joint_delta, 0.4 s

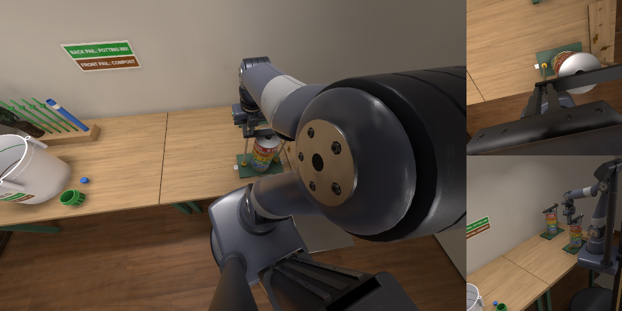R joints 13 -3 113 0 70 -1, 310 -59 1100, 0 0 -100, -21 -98 0, 14. Torso joints 547. Base. Head -23 61. Camera 1 128 1555, 45 -19 -87, -38 -92 0

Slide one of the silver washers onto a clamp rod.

R499500500500500501511 B500500500
